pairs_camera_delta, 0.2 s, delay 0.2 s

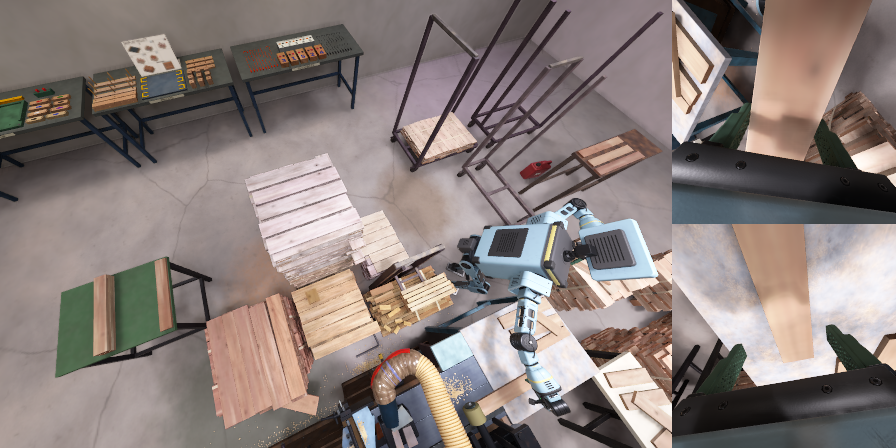R 1202 1011 1360, 22 29 93, -39 -85 36, 102. L 1729 263 1646, -28 67 69, 54 -48 69, 76. Base. Camera 1716, 2 -40 -92

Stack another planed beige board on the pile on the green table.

R: position x=-69 y=+34 z=+25 rotation rx=-3.7 ry=-8.5 rz=+3.7 | L: position x=+0 y=-1 z=-1 grip=-10 | base forward=+0 left=+0 turn_left=+0.0
